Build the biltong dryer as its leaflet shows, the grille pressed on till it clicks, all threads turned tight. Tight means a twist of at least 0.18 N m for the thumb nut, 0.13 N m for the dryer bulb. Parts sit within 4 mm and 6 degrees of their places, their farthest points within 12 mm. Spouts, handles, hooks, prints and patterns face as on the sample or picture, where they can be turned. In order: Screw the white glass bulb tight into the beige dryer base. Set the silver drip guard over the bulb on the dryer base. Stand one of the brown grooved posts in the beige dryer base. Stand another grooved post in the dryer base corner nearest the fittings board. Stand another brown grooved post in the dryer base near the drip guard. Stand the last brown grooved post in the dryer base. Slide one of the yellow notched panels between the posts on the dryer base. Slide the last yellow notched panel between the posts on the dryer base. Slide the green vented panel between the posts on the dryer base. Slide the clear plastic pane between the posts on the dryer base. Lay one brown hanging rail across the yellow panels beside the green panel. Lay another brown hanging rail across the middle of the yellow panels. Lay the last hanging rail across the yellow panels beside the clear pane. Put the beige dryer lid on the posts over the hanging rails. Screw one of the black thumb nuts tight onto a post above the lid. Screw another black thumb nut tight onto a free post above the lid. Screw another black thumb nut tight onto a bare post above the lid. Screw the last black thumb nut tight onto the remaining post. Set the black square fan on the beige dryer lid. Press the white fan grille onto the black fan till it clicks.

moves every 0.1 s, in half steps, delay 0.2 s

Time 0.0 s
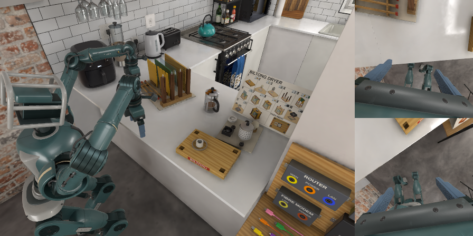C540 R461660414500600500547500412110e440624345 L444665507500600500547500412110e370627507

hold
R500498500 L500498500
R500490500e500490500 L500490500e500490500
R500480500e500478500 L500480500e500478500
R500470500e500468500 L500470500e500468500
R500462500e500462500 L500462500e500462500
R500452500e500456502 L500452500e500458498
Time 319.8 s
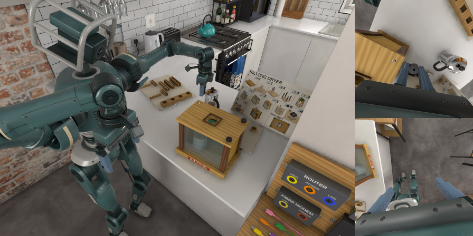C540 R465622344500600500452500412110e396577316 L535662480500600501532499595025e493623541

L440480404498422500500
L438482403500422500500
L438482403500422502500
L439482408500424502500e548454427
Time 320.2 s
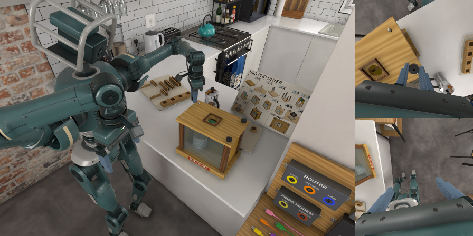C540 R465622344500600500452500412110e396577316 L521658457500600500471500596025e504615530

L449492422498436500500e536458433
L462504440498450500500e526470448
L480508466498470500500
hold
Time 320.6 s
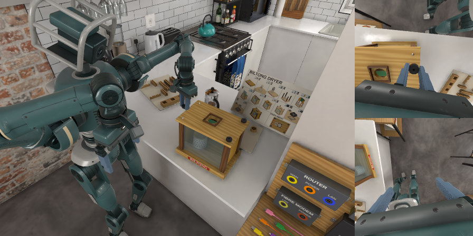C540 R465622344500600500452500412110e396577316 L510656441500600500431500573025e513607516

hold
hold
hold
hold
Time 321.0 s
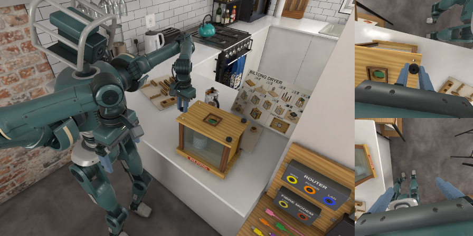C540 R465622344500600500452500412110e396577316 L509656439500600499428501569025e513606515

L502500500
L502500498
hold
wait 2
L500508500500486500500
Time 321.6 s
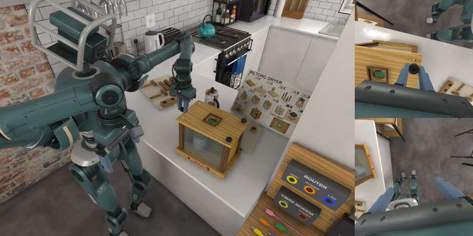C540 R465622344500600500452500412110e396577316 L509657439500600499428500569025e514606515

L500518500500472500500
L500524500500466502500
L500524500500464502500
L500524500500464500500
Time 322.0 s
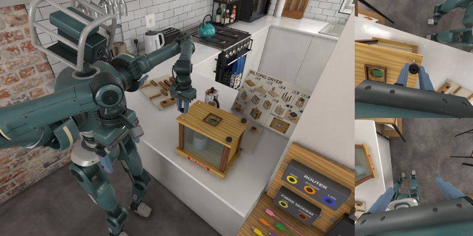C540 R465622344500600500452500412110e396577316 L509658439500600499422500562025e514607515

L500522500502468500500
L500512498500480500500
L500504498
hold
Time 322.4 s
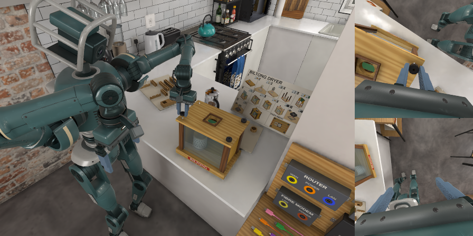C540 R465622344500600500452500412110e396577316 L509664439499600500408499539025e514608514

hold
hold
L500506500
L500510502
L500516502
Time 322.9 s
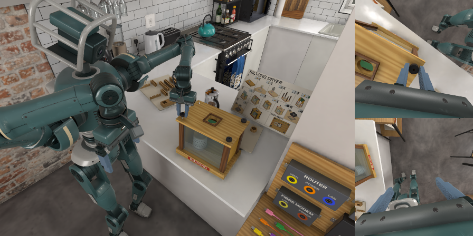C540 R465622344500600500452500412110e396577316 L509664439500600499407500538025e514609515

L500518500
L500512500
hold
hold
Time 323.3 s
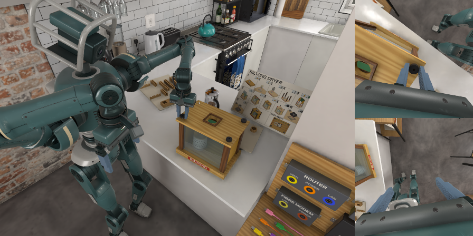C540 R465622344500600500452500412110e396577316 L509667439500600499407500538025e514610515

L500502500500546500500e500498500
L500502500500592500500
L500502500500614498500
L500502500500616498500
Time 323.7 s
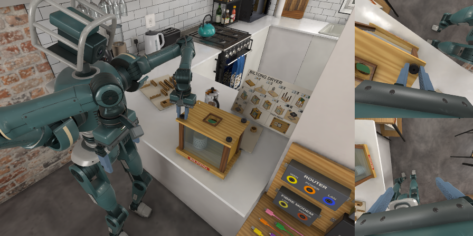C540 R465622344500600500452500412110e396577316 L509667439499600499417500556025e515610515

L500502500500614500500e500500498
L502502500500616500500
L502502500498616500500
L500502500498616500500
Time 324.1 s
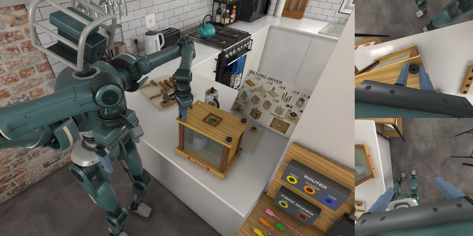C540 R465622344500600500452500412110e396578316 L509667439499600500485500599025e515611514

L500502500498614500500
L500502500498616500500e500504500
L500502500498616500500
L500502500498616500500
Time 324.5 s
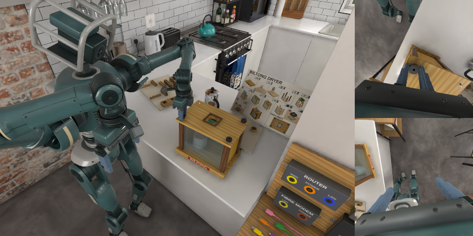C540 R465622344500600500452500412110e396577316 L509667439499600500563500577025e515613514

L500502500500614500500
L500502500500614500500e500500498
L500502500500616500500
L500502500498616500500
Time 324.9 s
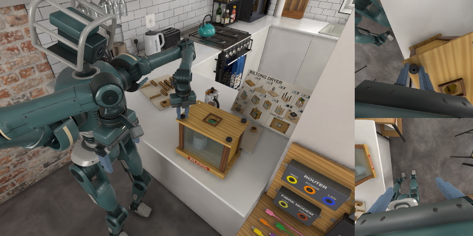C540 R465622344500600500452500412110e396577316 L509667439500600500600500506025e516614514

L500502500500616500500
L500502500500616500500
L500502500500616500500e500502498
L502502502500614500500
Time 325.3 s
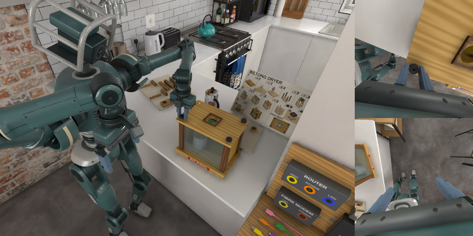C540 R465622344500600500452500412110e396577316 L509667439500600500571500430025e516615514

L502502500500616500500
L502502500500616500500
L500502500500616500500e501500496
L500502500500614500500
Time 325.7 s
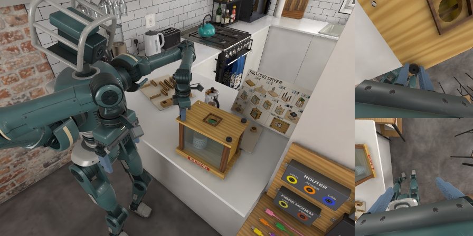C540 R465622344500600500452500412110e396577316 L509667439500600499496499400025e516617514

L500502500500616500500
L500502500500616500500
L502502500500616500500
L502502500500608500500e500500498
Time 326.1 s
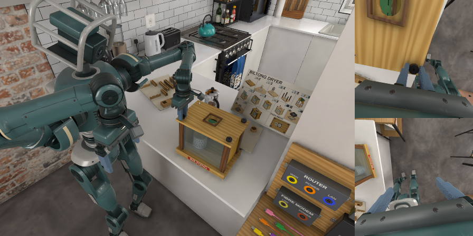C540 R465622344500600500452500412110e396577316 L509667439500600499423499436025e516618514

L500502500500568500500
hold
L500502500500504500500
hold
